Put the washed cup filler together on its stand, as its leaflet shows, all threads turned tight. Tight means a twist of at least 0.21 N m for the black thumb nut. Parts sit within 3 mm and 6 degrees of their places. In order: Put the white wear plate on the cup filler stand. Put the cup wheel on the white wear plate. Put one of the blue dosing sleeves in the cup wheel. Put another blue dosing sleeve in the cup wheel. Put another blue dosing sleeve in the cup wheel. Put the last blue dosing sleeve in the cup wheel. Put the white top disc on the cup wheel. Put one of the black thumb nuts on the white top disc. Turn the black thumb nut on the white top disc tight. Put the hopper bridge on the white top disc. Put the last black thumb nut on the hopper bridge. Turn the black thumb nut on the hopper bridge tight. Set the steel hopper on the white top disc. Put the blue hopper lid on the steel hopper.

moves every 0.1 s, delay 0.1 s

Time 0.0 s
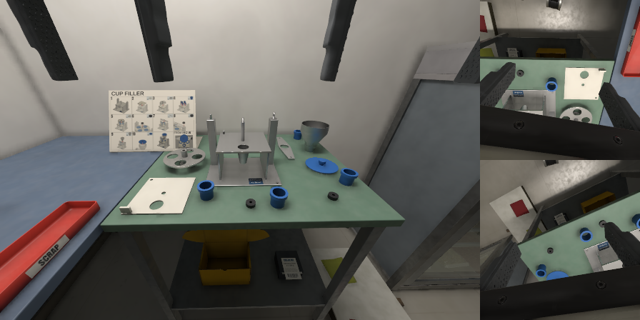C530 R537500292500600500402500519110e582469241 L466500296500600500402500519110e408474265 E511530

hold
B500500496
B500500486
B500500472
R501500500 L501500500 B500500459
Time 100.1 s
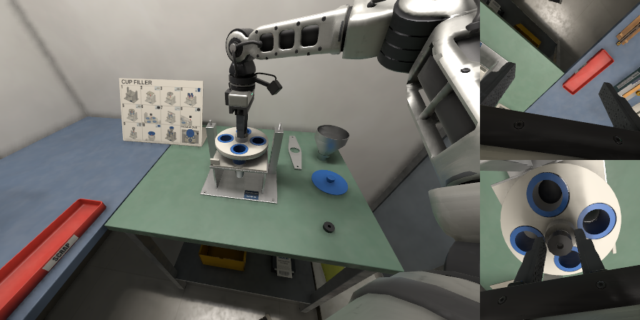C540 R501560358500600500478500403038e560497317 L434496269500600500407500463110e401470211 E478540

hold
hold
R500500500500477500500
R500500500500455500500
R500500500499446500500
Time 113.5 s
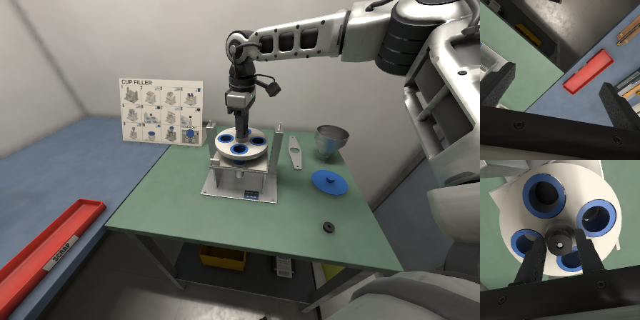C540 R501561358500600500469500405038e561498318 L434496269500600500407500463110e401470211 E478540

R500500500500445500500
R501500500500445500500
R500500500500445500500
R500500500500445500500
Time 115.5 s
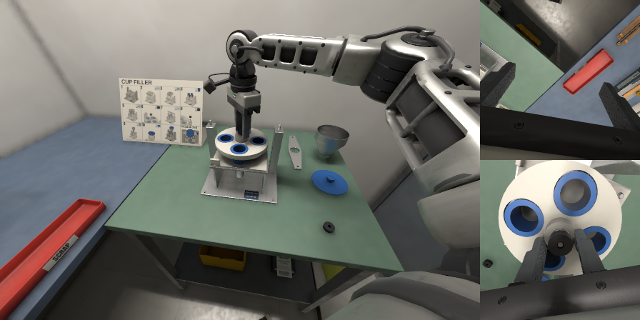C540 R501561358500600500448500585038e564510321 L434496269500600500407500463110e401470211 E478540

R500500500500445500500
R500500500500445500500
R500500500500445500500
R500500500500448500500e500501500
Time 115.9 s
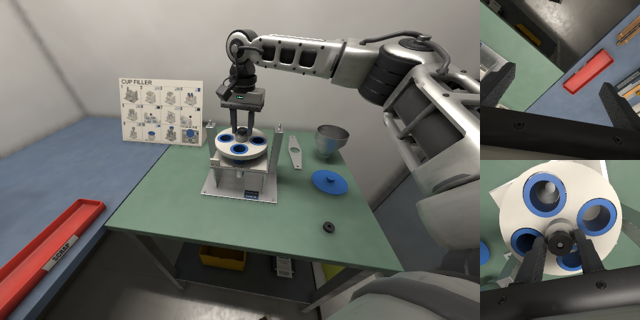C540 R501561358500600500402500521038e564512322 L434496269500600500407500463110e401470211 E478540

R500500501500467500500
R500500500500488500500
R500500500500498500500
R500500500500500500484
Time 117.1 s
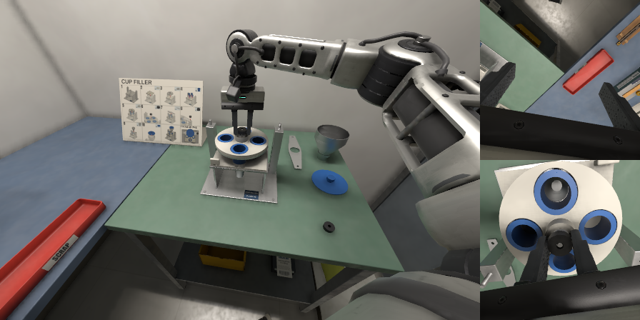C540 R501561358500600500401500513029e564512322 L434495269500600500407500463110e401470211 E478540

R500500500500555500500e499493499
R500500500500555500500
R500500500500556500500
R500500500500556500500
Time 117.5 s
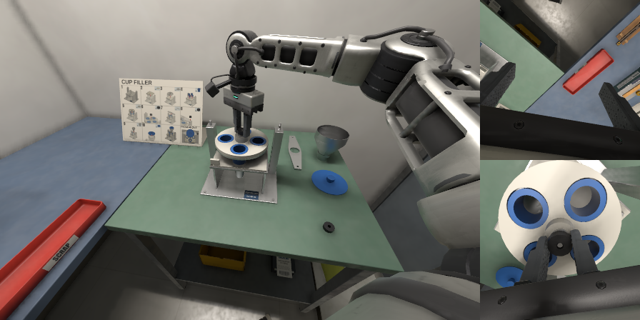C540 R501561358500600500441500581029e564511321 L434496269500600500407500463110e401470211 E478540

R500500500500555500500
R500500500500555500500
R500500500500556500500e499493498
R500500500500556500500
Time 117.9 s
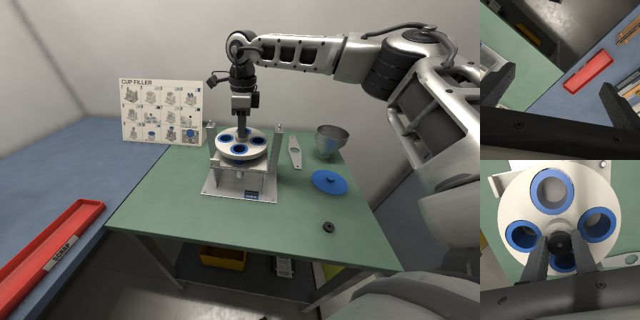C540 R501561358500600500519500598029e563509321 L434496269500600500407500463110e401470211 E478540

R500500500500555500500
R500500500500555500500
R500500500500555500500
R500500500500555501500e499493498
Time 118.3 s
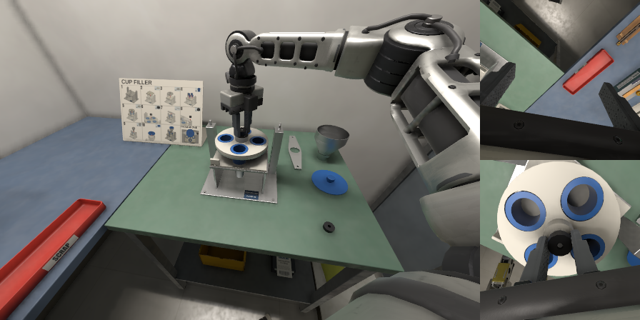C540 R501561358500600500585500553029e563507321 L434496269500600500407500463110e401470211 E478540

R500500500500556501500
R500500500500556501500
R500500500500555501500
R500500500500555501500
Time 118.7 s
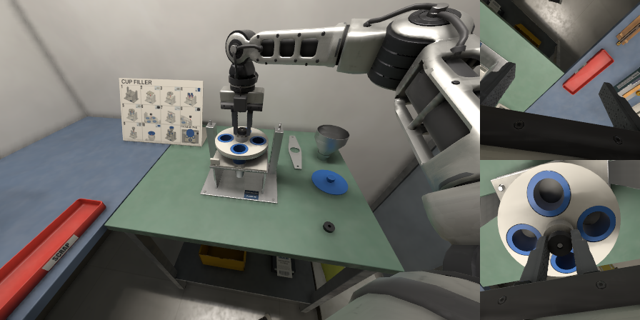C540 R501561358500600500597500475029e562504320 L434495269500600500407500463110e401470211 E478540

R500500500500556501500e499491497
R500500500500556501500
R500500500500555500500
R500500500500555500500
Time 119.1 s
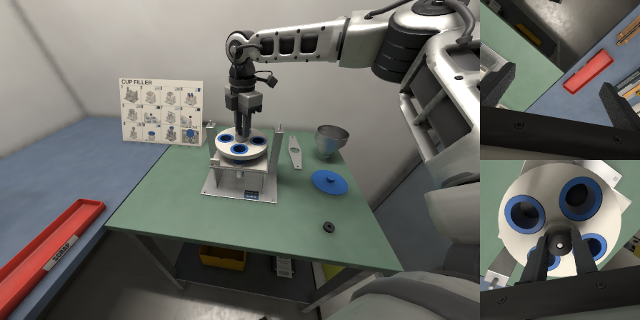C540 R501561358500600500548500412029e562501319 L434496269500600500407500463110e401470211 E478540

R500500500500555500500
R500500500500552500510
R500500500500533500509
R500500500500512500500
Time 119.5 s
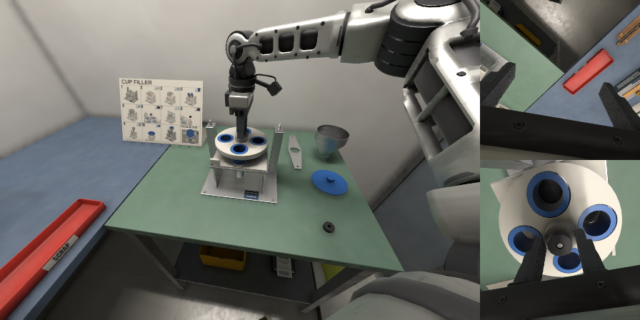C540 R501561358500600500474500403039e561499318 L434496269500600500407500463110e401470211 E478540

hold
hold
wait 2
R500500500500477500500
R500500500501455500500
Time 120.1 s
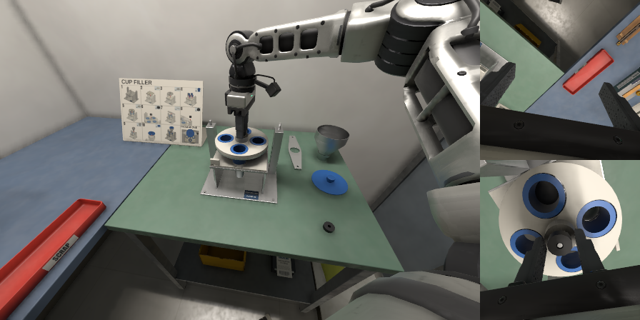C540 R501561358500600500473500404038e561499318 L434496269500600500407500463110e401470211 E478540

R501500500501446500500e503505502
R501500500500445500500
R500500500500444500500
R500501500500445500500
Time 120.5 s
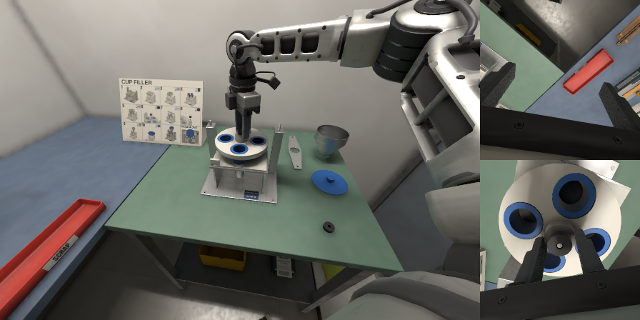C540 R501561358500600500550500414038e562501319 L434496269500600500407500463110e401470211 E478540

R500501500500445500500
R500500500500445500500
R500500500500445500500e500503501
R500500500501445500500
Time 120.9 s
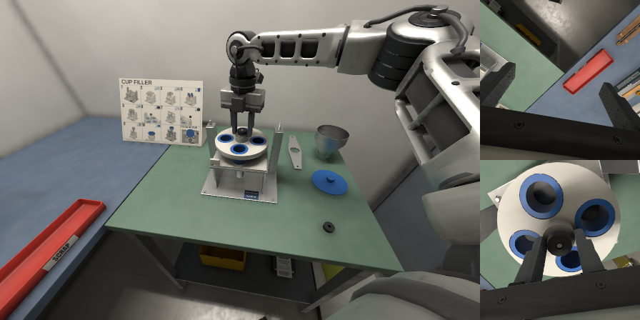C540 R501561358500600500597500477038e563505320 L434496269500600500407500463110e401470211 E478540

R499500500501444500500
R500500500500444500500
R500500500500445500500
R500500500500445500500
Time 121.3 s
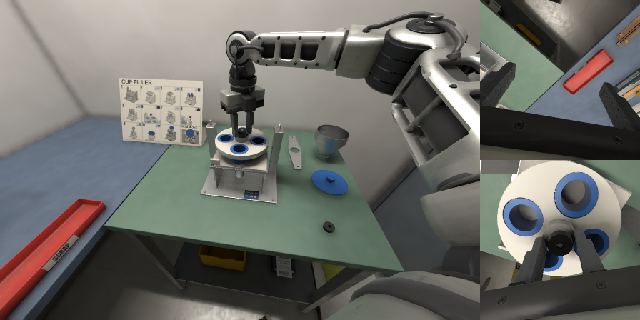C540 R501561358500600500583500556038e563506320 L434496269500600500407500463110e401470211 E478540

R500500500500445500500
R500500500500445500500e500503501
R500500500500445500500
R500500500500444500500
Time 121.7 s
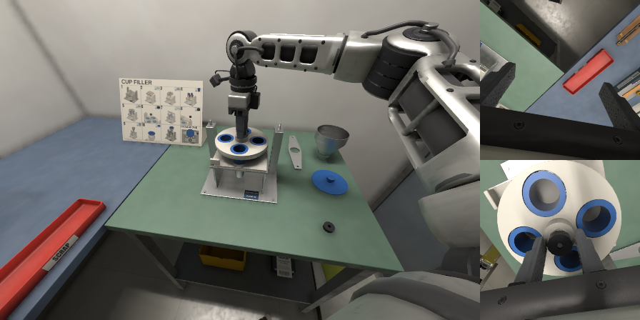C540 R501561358500600500517500599038e563509321 L434496269500600500407500463110e401470211 E478540

R500500500500445500500
R500500500500445500500
R500500500500445500500e500501500
R500500500500445500500
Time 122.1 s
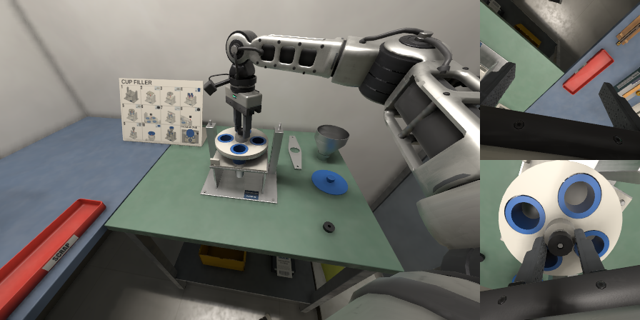C540 R501561358500600500440500580038e564511322 L434496269500600500407500463110e401470211 E478540

R500500500500444500500
R500500500500444500500
R501500500500445500500
R500500500500449500500
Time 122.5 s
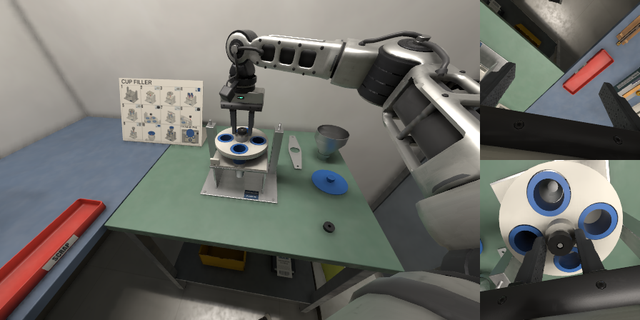C540 R501561358500600500401500510038e564512322 L434495269500600500407500463110e401470211 E478540

R500500500500467500500
hold
hold
R500501500500500500462
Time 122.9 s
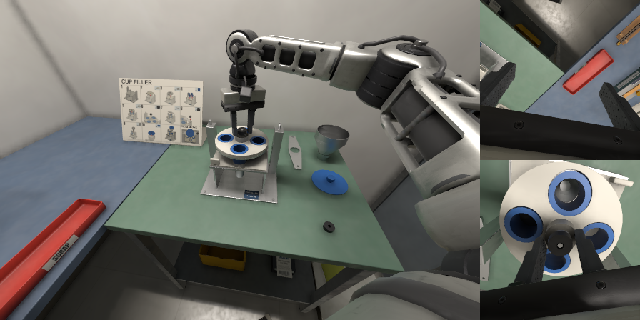C540 R501561358500600500404500472038e564514322 L434495269500600500407500463110e401470211 E478540

hold
hold
hold
R500500500500504500500
R500500500500522500500e500495499
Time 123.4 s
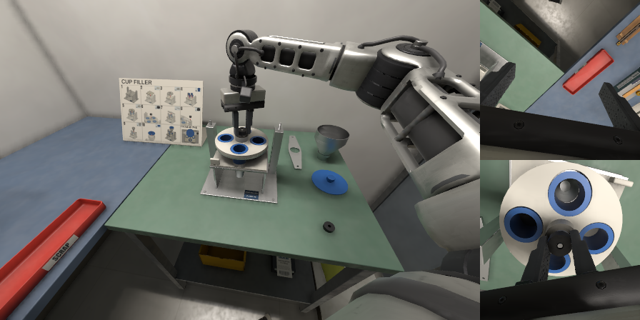C540 R501561358500600500404500471027e564514322 L434495269500600500407500463110e401470211 E478540

R500501500500542500500
R500501500500552500500
R500501500500554500500
R500501500500554500500
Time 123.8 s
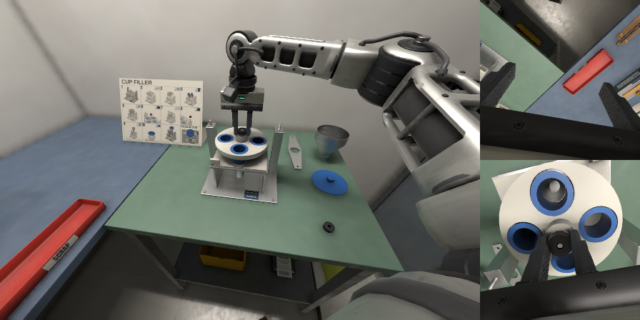C540 R501561358500600500402500522027e564512322 L434496269500600500407500463110e401470211 E478540

R500501500500554500500
R501501500500554500500e500492498
R501501500500554500500
R501501500500554500500
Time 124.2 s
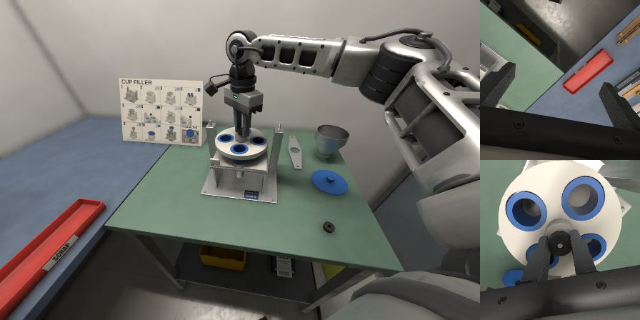C540 R501561358500600500448500585027e564510321 L434496269500600500407500463110e401470211 E478540

R501501500500554500500
R501501500500554500500
R501501500500555500500
R501501500500555500500
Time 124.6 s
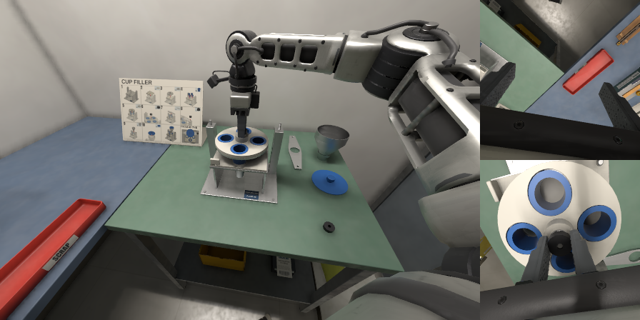C540 R501561358500600500524500597027e563509321 L434496269500600500407500463110e401470211 E478540

R501501500500554500500e499493498
R501501500500554500500
R501501499500554500500
R500501499500554500500
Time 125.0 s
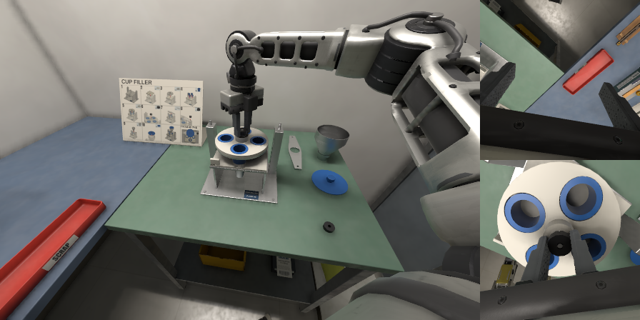C540 R501561358500600500587500550027e563506320 L434495269500600500407500463110e401470211 E478540

R500501499500554500500
R500501499500554500500
R500501499500554500500e499492497
R500501499500554500500
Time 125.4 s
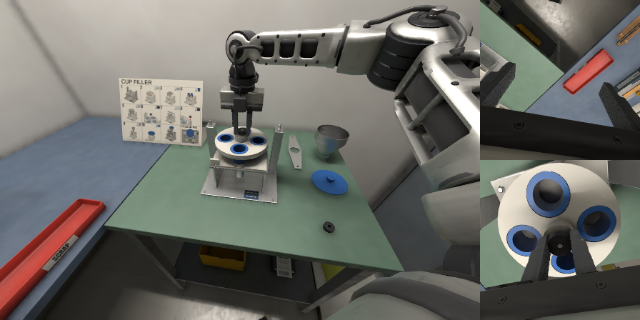C540 R501561358500600500596500473027e563504320 L434495269500600500407500463110e401470211 E478540

R500501499500554500500
R500501499500554500500
R500501500500551500500
R501501500500535500500
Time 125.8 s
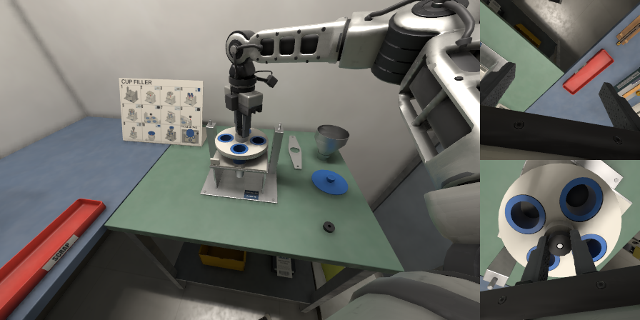C540 R501561358500600500550500414028e562501319 L434495269500600500407500463110e401470211 E478540

hold
hold
hold
R501501500500502500510
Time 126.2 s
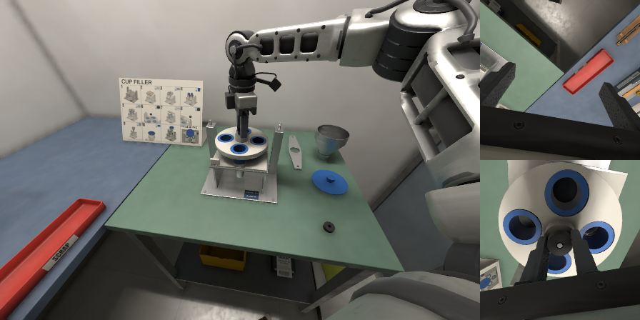C540 R501561358500600500523500403029e562501318 L434495269500600500407500463110e401470211 E478540

R501501500500502500509
R500500500
hold
hold
hold
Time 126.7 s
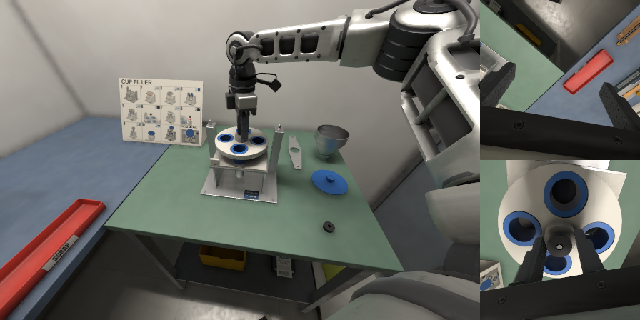C540 R501562358500600500522500402038e562501318 L434495269500600500407500463110e401470211 E478540

R500486501
R503473503500498500500
R513470509500492499500
R524476517500486498490
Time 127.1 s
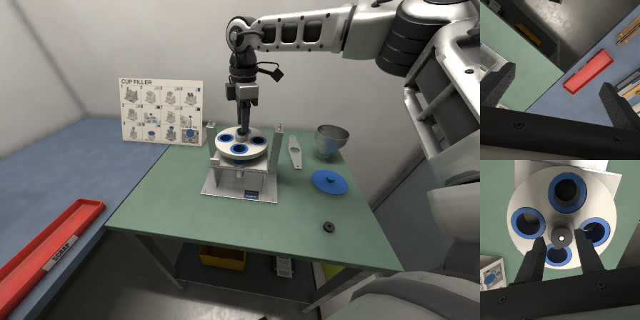C540 R502554359500600500524500403038e562499318 L434495269500600500407500463110e401470211 E478540

R530486522501483498500
R532497524501482497500
R532503524501481497500e508504500
R532505525502481497500
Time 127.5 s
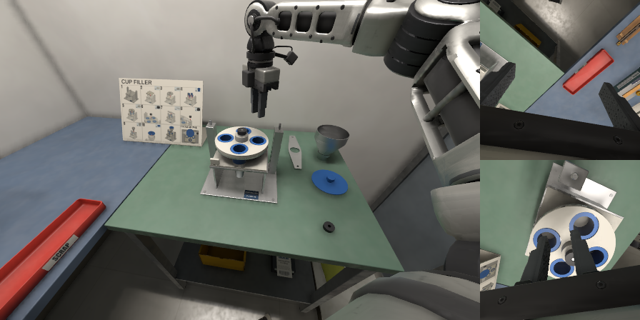C540 R515550368503600502548500412028e565499317 L434495269500600500407500463110e401470211 E478540

R532509525502481498500
R532517524502481498500
R531527524502481498500
R531534524503482498500
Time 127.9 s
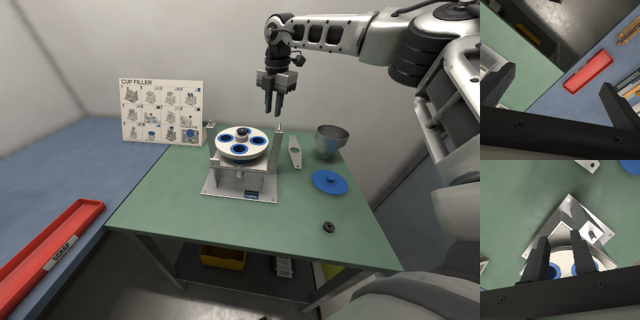C540 R529555378505600505570500429028e569503318 L434495269500600500407500463110e401470211 E478540

R530539524503482498500
R529541523502482498500
R528541523502483498500
R528541523503483499500
